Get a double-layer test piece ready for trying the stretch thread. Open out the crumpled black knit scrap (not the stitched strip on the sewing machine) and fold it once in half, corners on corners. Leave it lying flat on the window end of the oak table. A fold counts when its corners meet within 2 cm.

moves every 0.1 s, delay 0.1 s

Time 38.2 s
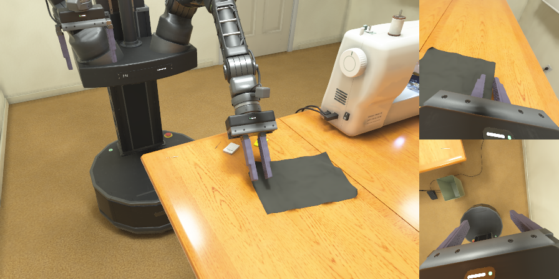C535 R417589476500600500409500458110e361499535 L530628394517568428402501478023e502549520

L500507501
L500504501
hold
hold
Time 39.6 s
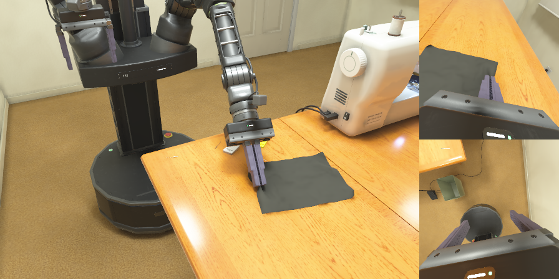C535 R417589476500600500409500458110e361499535 L529632394517565426402501478002e502551519

hold
L500501502500500500500
hold
hold
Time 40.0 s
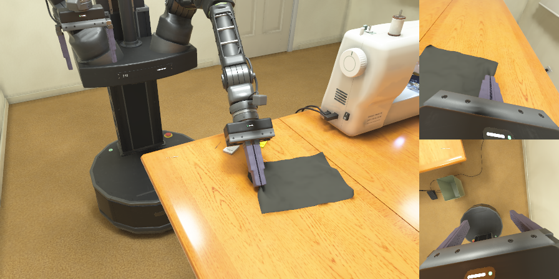C535 R417589476500600500409500458110e361499535 L529632394517565426402501479002e502551519

L500497502
L502492502501500501500
L505484501502500501500
L508477503502500501500
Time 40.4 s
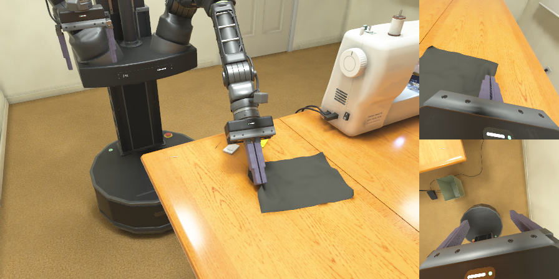C535 R417589476500600500409500458110e361499535 L530629394516567428402500478002e503550520

L514472504
L520470505499500500500
L527472507
L532477508499500500500
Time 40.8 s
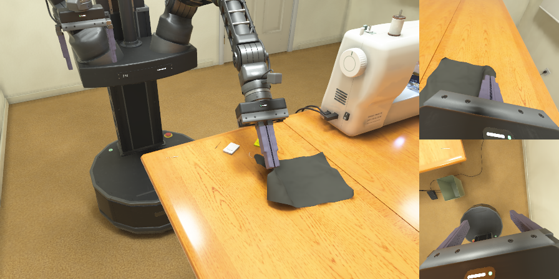C535 R417589476500600500409500458110e361499535 L539616396516567427402500478002e508545524

L536484509499500500500
L538491509498500500500
L537500509
L535508509498499499500
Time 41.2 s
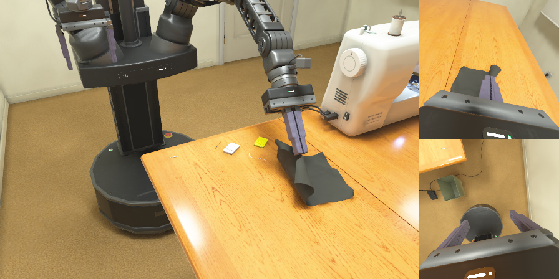C535 R417589476500600500409500458110e361499535 L554612399516566426402500478002e515547527

L531514508497499499500
L527517507497500499500
L523518506
L518519505498500500500
